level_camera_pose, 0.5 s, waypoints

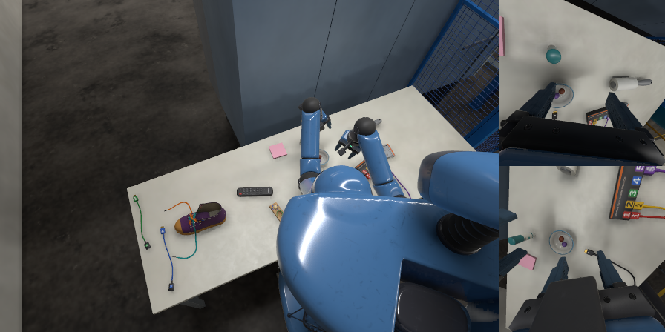R 380 1074 664, -6 99 15, 81 14 -57, 57. L 292 1107 800, 32 94 10, 85 -34 40, 94. Base. Camera 1250, -3 87 49, 100 4 0
R595768416494599515581514443057 L573777450532594510585466540094 B500500500

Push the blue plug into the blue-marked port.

R594768416494599515581513443057 L572777450533594510585466540094 B461561596
